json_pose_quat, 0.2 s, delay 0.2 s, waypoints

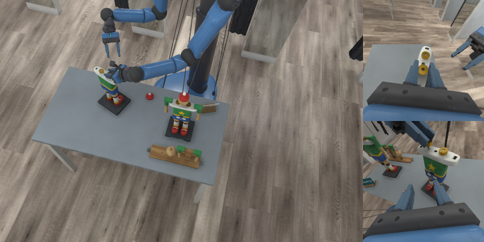R 491 -204 303, 49 67 -56, 81 -59 0, 50. L 608 -102 340, 19 -81 -56, -97 -23 0, 26. Base. Camera 1070 760 1637, -36 -27 -89, -68 74 5
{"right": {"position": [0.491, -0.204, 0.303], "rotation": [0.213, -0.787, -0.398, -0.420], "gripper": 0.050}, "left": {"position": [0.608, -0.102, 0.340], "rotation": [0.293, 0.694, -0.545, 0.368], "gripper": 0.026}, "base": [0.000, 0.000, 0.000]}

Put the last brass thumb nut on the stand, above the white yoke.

{"left": {"position": [0.608, -0.102, 0.337], "rotation": [0.290, 0.693, -0.547, 0.369], "gripper": 0.000}, "base": [0.000, -0.001, 0.000]}
